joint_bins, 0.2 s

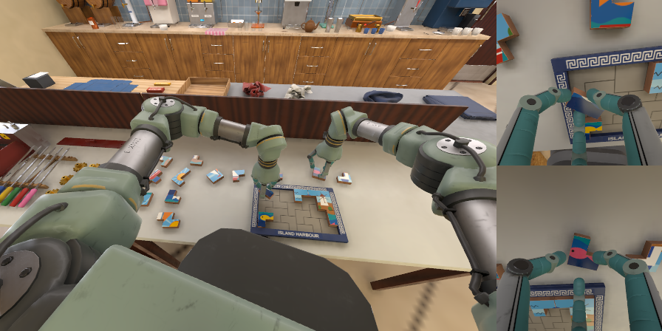R joints 89 11 -112 51 -101 86 -57, 636 -115 45, -1 1 -100, -34 -94 0, 44, tips 0 -30 146, 26 15 147, -26 15 146. L joints 86 26 -100 107 -126 95 1, 455 84 58, 1 0 -100, 61 -80 0, 27, tips 0 20 147, 18 -11 146, -20 -11 146. Torso joints 355. Base. Head 19 48. Camera 102 26 588, 63 22 -75, 32 -95 0

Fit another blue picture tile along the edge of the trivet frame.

128 128 128 128 128 128 128 78 128 128 128 128 128 128 128 128 128 120 102 135 129 116 142 190 21 128 128 128 128 128 128 128 128 128 128 128 128 128 128 128
